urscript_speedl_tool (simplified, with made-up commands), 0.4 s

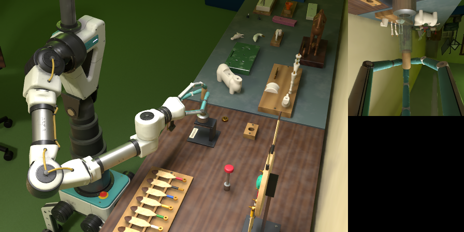R 115 865 1275, 68 3 73, -61 -53 59, 17, tips 0 -15 199, 15 9 199, -11 6 198. Base. Camera 1088, 0 61 79, 100 0 0

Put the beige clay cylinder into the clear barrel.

speedl(in_tool([0.017, -0.010, -0.001, 0.00, 0.00, 0.00]), a=5)
rq_move(251)
set_thumb([0.000, 0.000, 0.000])
set_index([0.000, -0.001, -0.002])
set_middle([-0.002, 0.000, 0.001])
set_base([0.000, 0.000, 0.000])
